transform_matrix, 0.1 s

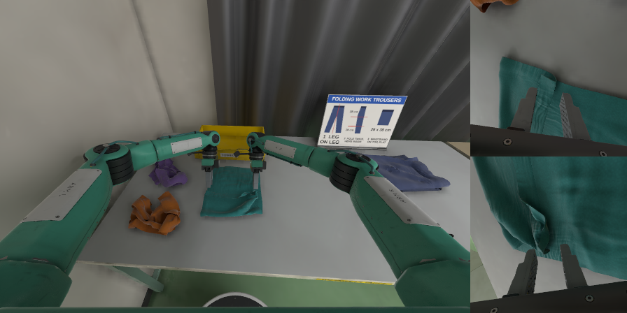R 595 -94 38, -60 2 -80, 80 -4 -60, 30. L 601 120 43, -59 3 -81, 80 -5 -59, 30. Base. Head 0 42. Camera 142 0 631, 74 0 -67, 0 -100 0
right matrix: 0.042 0.801 -0.597 0.595 0.999 -0.038 0.020 -0.094 -0.007 -0.597 -0.802 0.038; gripper: 0.030
left matrix: 0.059 0.804 -0.592 0.601 0.998 -0.048 0.034 0.120 -0.001 -0.593 -0.805 0.043; gripper: 0.030
base: 0.000 0.000 0.000
head: -0.001 0.733

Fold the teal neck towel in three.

right matrix: 0.051 0.858 -0.511 0.611 0.999 -0.045 0.024 -0.095 -0.002 -0.511 -0.859 0.052
left matrix: 0.059 0.857 -0.513 0.616 0.998 -0.053 0.027 0.120 -0.004 -0.513 -0.858 0.058
